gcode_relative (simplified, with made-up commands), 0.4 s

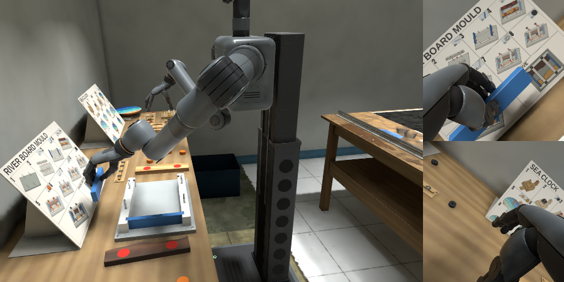R 373 -404 196, 0 0 -100, 100 0 0, 96, tips 17 -13 122, 29 106 123, 6 107 125, -18 107 121. L 552 219 129, 22 -5 -97, -95 20 -22, 7, tips 21 -55 115, 27 -81 126, 6 -75 127, -15 -71 121. Base. Camera 327 1125 590, -13 -92 -36, -99 15 -2

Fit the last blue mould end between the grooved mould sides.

T2 G91 G1 X-24.9 Y-49.4 Z17.1 A0.2 B-0.1 C-23.7 S0.0
